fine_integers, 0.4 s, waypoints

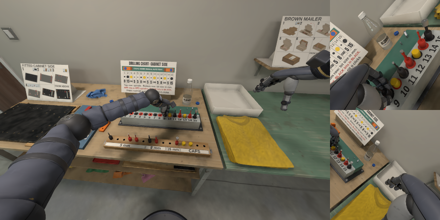R 477 -399 338, 0 0 -100, 98 17 0, 96, tips 15 -12 123, 21 106 124, 4 106 125, -13 107 122, -28 104 102. L 652 -4 92, 1 -1 -100, -89 46 -2, 10, tips 13 -33 124, 22 -57 125, 4 -57 125, -13 -53 122, -28 -55 109. Base. Camera 130 0 581, 75 0 -66, -1 -100 0
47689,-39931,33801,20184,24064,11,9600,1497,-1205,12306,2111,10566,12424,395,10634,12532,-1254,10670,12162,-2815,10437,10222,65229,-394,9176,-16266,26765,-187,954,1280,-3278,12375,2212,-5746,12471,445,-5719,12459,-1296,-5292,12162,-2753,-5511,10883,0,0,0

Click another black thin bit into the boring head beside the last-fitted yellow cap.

47989,-39997,33661,20203,24085,-11,9600,1492,-1200,12307,2112,10562,12425,393,10631,12533,-1256,10666,12164,-2816,10434,10224,65163,-384,8976,-16299,26834,-19,0,1888,-6395,11076,2015,-4164,11880,455,-4931,12172,-1296,-5360,12162,-2747,-5507,10884,8,0,-4
